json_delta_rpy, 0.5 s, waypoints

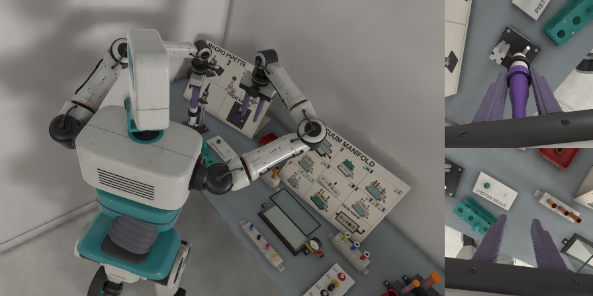R 444 -268 265, 0 0 -100, -27 -96 0, 42. L 532 -24 169, 0 0 -100, -99 -10 0, 37. Base. Camera -577 -281 1154, 67 6 -74, 26 -95 16

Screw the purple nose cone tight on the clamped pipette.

{"right": {"position": {"x": 0.5, "y": 0.2, "z": -0.2}}, "left": {"position": {"x": 0.2, "y": 0.5, "z": -0.3}, "rotation": {"roll": 0.0, "pitch": 0.1, "yaw": -63.8}, "grip": 0.21}, "base": {"forward": 0.6, "left": -0.2, "turn_left": 0.0}}
